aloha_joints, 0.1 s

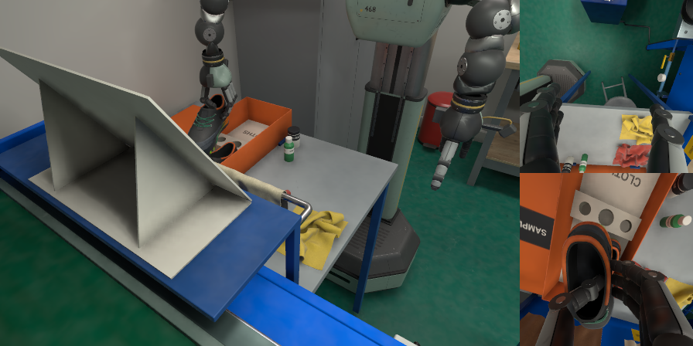R joints 110 40 -121 85 -74 16 17, 594 -310 218, 1 0 -100, -44 90 -1, 4, tips 0 -10 142, 23 12 145, 0 12 145, -23 12 145. L joints 119 49 -129 105 -69 14 -37, 521 313 215, 0 -1 -100, 100 1 0, 126, tips 0 76 145, 23 -74 147, 0 -74 147, -23 -74 147. Torso joints 844. Base. Camera 1274 372 711, -62 -49 -61, -59 80 -5
[2.075, 0.847, -2.243, 1.827, -1.208, 0.249, -0.648, 1.00, 0.000, 0.076, 0.145, 0.023, -0.074, 0.147, 0.000, -0.074, 0.147, -0.023, -0.074, 0.147, 1.928, 0.703, -2.109, 1.492, -1.287, 0.283, 0.304, 0.03, 0.000, -0.010, 0.142, 0.023, 0.012, 0.145, 0.000, 0.012, 0.145, -0.023, 0.012, 0.145, 0.844, 0.000, 0.000, 0.000]

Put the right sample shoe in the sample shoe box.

[2.075, 0.846, -2.243, 1.827, -1.208, 0.250, -0.648, 1.00, 0.000, 0.076, 0.145, 0.023, -0.074, 0.147, 0.000, -0.074, 0.147, -0.023, -0.074, 0.147, 1.921, 0.718, -2.132, 1.431, -1.264, 0.301, 0.375, 0.00, 0.000, 0.013, 0.130, 0.023, -0.002, 0.139, 0.000, -0.004, 0.138, -0.023, -0.003, 0.138, 0.844, 0.000, 0.000, 0.000]
